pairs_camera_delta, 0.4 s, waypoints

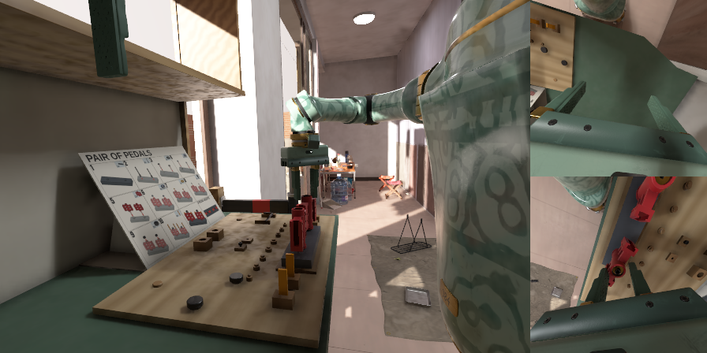R 102 44 721, 5 99 14, -94 9 -33, 36. L -129 -78 155, 5 99 13, -24 14 -96, 110. Base. Camera 1078, -5 -99 -13

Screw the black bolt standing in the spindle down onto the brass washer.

R: position x=+0 y=+1 z=-1 rotation rx=+0.0 ry=+0.0 rz=-0.1 grip=-6 | L: position x=+0 y=+0 z=+0 | base forward=+0 left=+0 turn_left=+0.0
